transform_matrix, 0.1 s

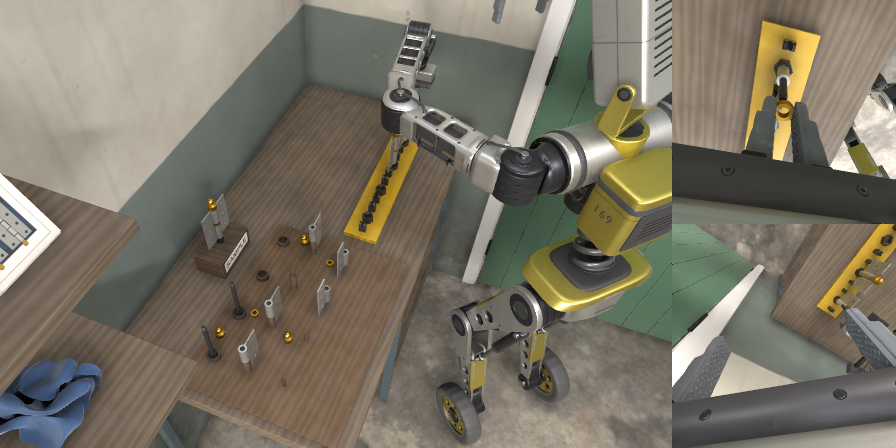R 403 -5 477, 0 0 -100, 0 100 0, 110. L 559 156 167, 0 0 -100, -72 -70 0, 16. Base. Camera -488 846 1082, 59 -26 -76, -40 -92 0
right matrix: -1.000 0.000 0.001 0.403 0.000 1.000 0.000 -0.005 -0.001 0.000 -1.000 0.477; gripper: 0.110
left matrix: 0.698 -0.716 0.004 0.559 -0.716 -0.698 -0.001 0.156 0.004 -0.002 -1.000 0.167; gripper: 0.016
base: 0.000 0.000 0.000

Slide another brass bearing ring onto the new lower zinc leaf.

right matrix: -1.000 0.000 0.000 0.404 0.000 1.000 0.000 -0.005 0.000 0.000 -1.000 0.477
left matrix: 0.698 -0.716 0.003 0.560 -0.716 -0.698 -0.002 0.157 0.004 -0.001 -1.000 0.164; gripper: 0.000
